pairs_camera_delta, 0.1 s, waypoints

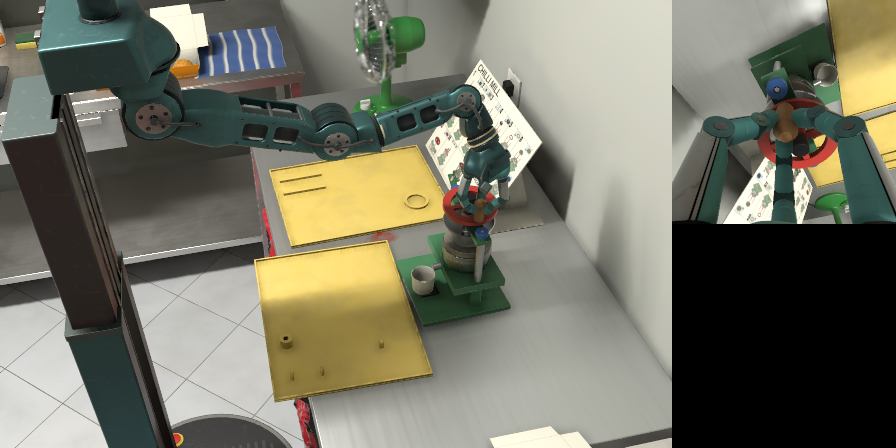R 305 -40 1689, 2 74 67, -77 -42 48, 16, tips 0 -15 151, 15 9 151, -15 9 150. Base. Camera 1356, -4 -76 -64

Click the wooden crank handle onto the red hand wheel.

position x=+0 y=+12 z=+14 rotation rx=-0.4 ry=+0.0 rz=-0.1 grip=-2 thumb thumb_x=+0 thumb_y=+25 thumb_z=-16 index index_x=-31 index_y=-18 index_z=-24 middle middle_x=+31 middle_y=-18 middle_z=-24 | base forward=+0 left=+0 turn_left=+0.0
